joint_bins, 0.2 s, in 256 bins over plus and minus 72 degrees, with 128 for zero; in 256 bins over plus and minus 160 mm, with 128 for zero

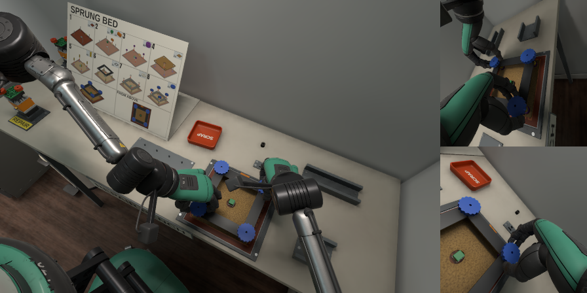R joints 86 58 -81 108 72 -57 21, 535 -156 58, 0 -1 -100, 85 53 0, 35, tips 15 22 124, 24 71 126, 6 72 125, -10 40 58, -21 40 52. L joints 110 27 -105 125 59 -60 71, 382 -65 58, 0 1 -100, -79 62 0, 35, tips 15 -22 124, 24 -72 125, 6 -71 125, -10 -40 57, -22 -41 51. Torso joints 257. Base. Camera 257 -211 603, 45 34 -83, 65 -76 4

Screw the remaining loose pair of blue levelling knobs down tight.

128 124 128 134 106 112 171 53 128 128 128 128 128 128 128 128 128 127 129 127 128 128 128 128 133 128 123 149 147 81 53 128 128 128 128 128 128 128 128 128 128 127 127 128 128 128 128 128 128 128
